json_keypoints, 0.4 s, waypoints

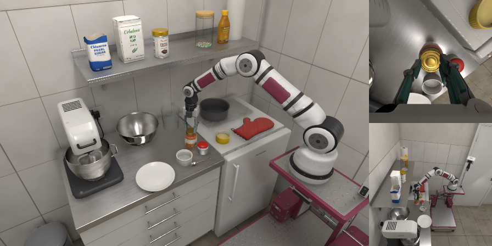R 375 -588 994, 0 -1 -100, -65 76 -1, 42. Camera 981 349 1810, -42 -70 -57, -85 52 -1
{"arm": {"points": [374.9, -586.9, 1114.4, 395.2, -611.3, 994.5, 354.5, -564.1, 994.2]}}

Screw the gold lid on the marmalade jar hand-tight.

{"arm": {"points": [374.6, -584.4, 1092.5, 390.1, -611.5, 972.6, 359.0, -558.2, 972.4]}}
